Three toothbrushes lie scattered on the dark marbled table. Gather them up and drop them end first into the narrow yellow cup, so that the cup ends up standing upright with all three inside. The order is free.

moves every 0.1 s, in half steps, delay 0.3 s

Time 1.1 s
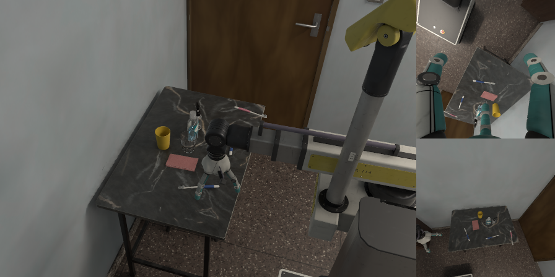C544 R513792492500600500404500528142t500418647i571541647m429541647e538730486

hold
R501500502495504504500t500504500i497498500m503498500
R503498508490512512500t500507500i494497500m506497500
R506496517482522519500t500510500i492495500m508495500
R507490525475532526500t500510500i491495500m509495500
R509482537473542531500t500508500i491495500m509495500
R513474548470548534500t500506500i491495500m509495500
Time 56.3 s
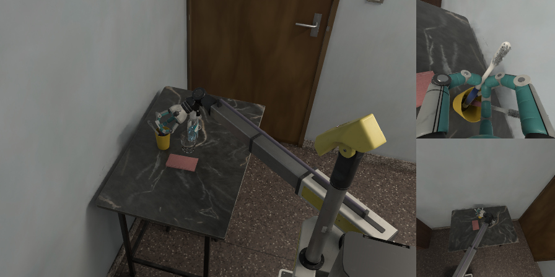C544 R451844619420548464451482585005t500484633i507504632m495504633e516814622

Rt500499500m499501500
Rt500498500i501501500m499501500
Rt500496500i507504500m493504499
Rt500493500i510506500m489506499
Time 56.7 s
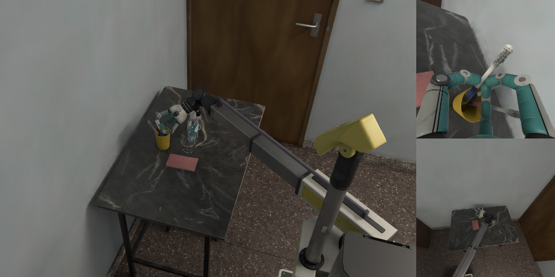C544 R451844619420548464451482585007t500482633i508504633m493504634e516814622

Rt500493500i510506500m489506499
Rt500496500
Rt500500499
Rt500502500
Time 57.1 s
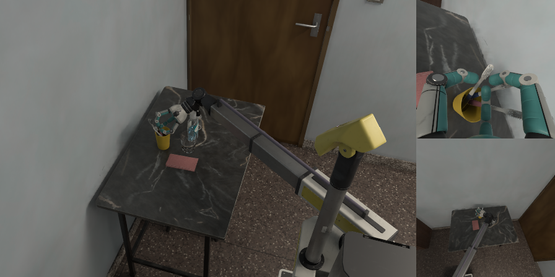C544 R451844619420548464451482585023t500477633i515508632m486509633e516814622

Rt500503500m499500500
hold
hold
hold
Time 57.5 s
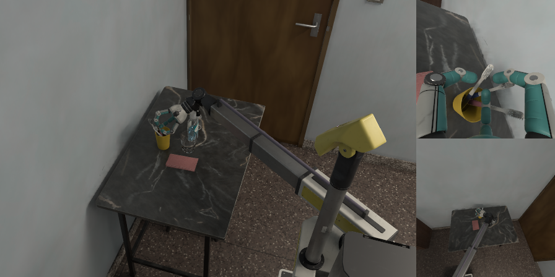C544 R451844619420548464451482585031t500476633i520511633m481512632e516814622

R509494497503506503500t500497500i503502500m497502500
R520490491505512509500t500493500i506504500m494503500
R540488475505512509500t500490502i509505502m491505502
R555492459504510505500t500489506i510506506m490505506
R569496445501504502500t500490508i510506509m490506509
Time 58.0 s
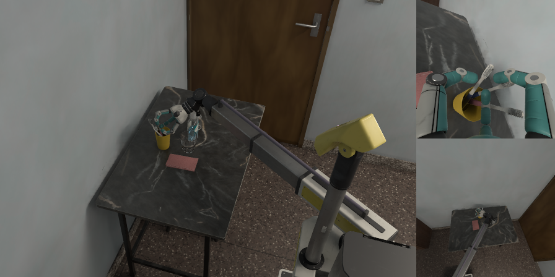C544 R452844619418547467453480586033t500475633i521512633m479512633e517814621

R575498437497500499500t500491510i509505511m491505511
R577498436493496498500t500493507i507504508m493504508
R575496437491496499500t500496504
R568494441494496500500
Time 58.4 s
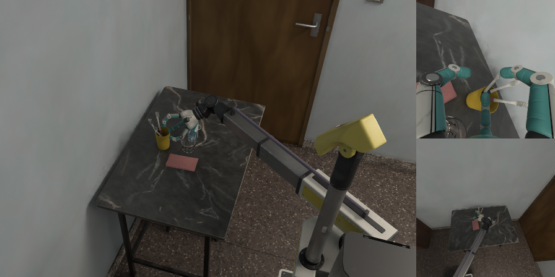C544 R464842610415545472458477588061t500462640i534519640m467519640e530814608

R558494449494498500500
R546494462494498502500t500498500
R532494476496498501500
R517498488
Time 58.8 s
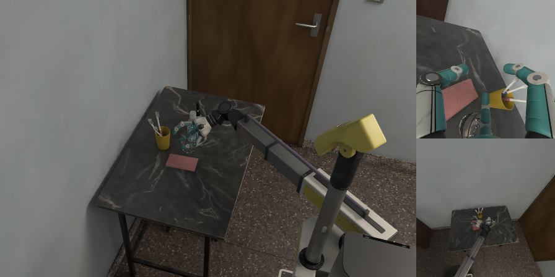C544 R479841597416544468457481588073t500456646i539523646m461522646e545814597

hold
hold
hold
hold
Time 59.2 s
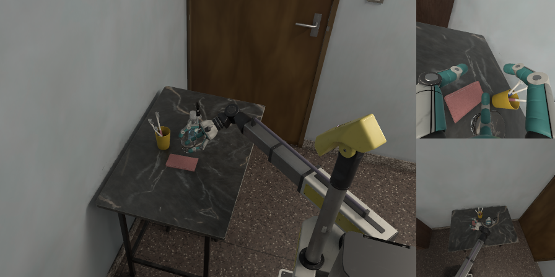C544 R485840592416542466456483588074t500455646i539523647m461522646e552814592

hold
hold
hold
hold
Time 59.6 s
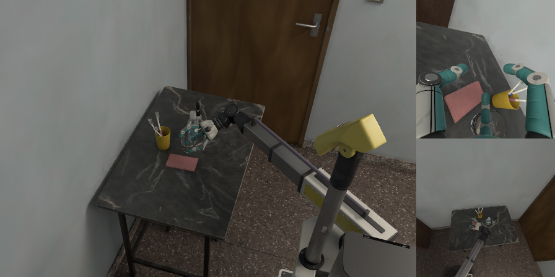C544 R485841592416543466456483588074t500455646i539523647m461522646e552814592

hold
hold
hold
hold
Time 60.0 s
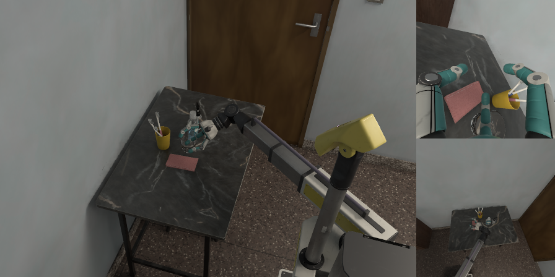C544 R485841592416543466456483588074t500455646i539523647m461522646e552814592

done
